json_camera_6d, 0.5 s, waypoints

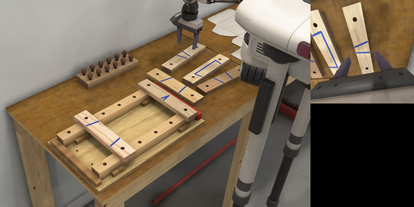R 136 -261 1794, -4 78 62, -77 -42 48, 70. Base. Camera 994, 4 -78 -63
{"arm": {"position": [0.136, -0.261, 1.794], "rotation": [-0.633, 0.465, -0.619, -0.774, -0.417, 0.478], "gripper": 0.070}, "base": [0.000, 0.000, 0.000]}

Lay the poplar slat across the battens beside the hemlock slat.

{"arm": {"position": [0.133, -0.215, 1.833], "rotation": [-0.633, 0.463, -0.621, -0.773, -0.423, 0.472], "gripper": 0.070}, "base": [0.000, 0.000, 0.000]}
